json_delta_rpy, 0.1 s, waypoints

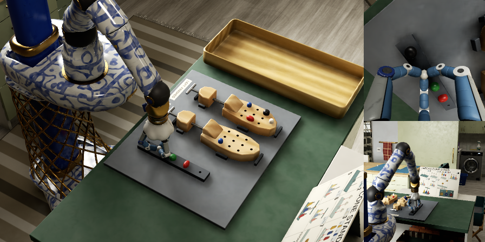R 452 -121 33, 0 2 -100, 87 50 1, 13, tips 0 -15 131, 13 7 132, -13 6 132. Base. Camera 1097 -1032 1357, -36 58 -73, 84 54 1

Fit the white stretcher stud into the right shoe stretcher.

{"arm": {"position": {"x": 5.2, "y": 3.1, "z": 30.3}, "rotation": {"roll": 0.1, "pitch": -0.6, "yaw": 0.2}, "grip": 0.07, "thumb": {"thumb_x": 0.0, "thumb_y": 1.0, "thumb_z": -0.7}, "index": {"index_x": -2.7, "index_y": -1.3, "index_z": -1.8}, "middle": {"middle_x": 3.0, "middle_y": -1.4, "middle_z": -1.7}}, "base": {"forward": -0.1, "left": -0.2, "turn_left": 0.0}}
